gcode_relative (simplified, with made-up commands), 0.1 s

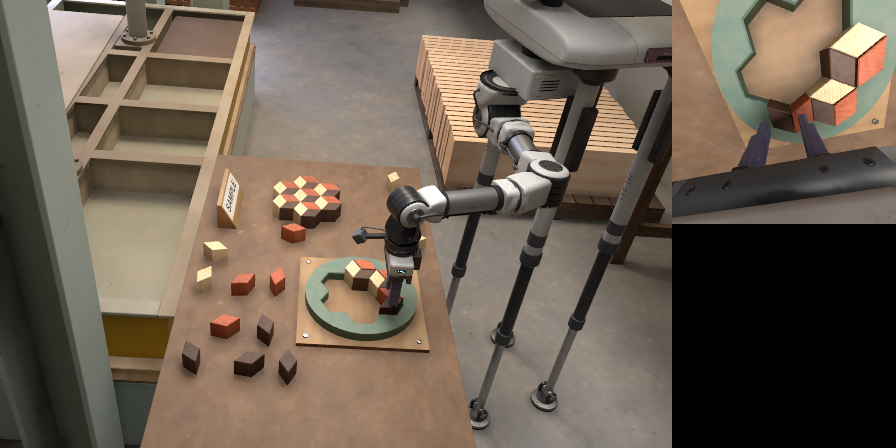R 669 418 77, -1 0 -100, -27 -96 0, 40. Base. Camera 1164 1357 1020, -28 -75 -59, -95 29 9

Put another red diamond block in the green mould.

G91 G1 X8.4 Y-18.1 Z2.2 A-0.1 B0.0 C1.8 S49.6
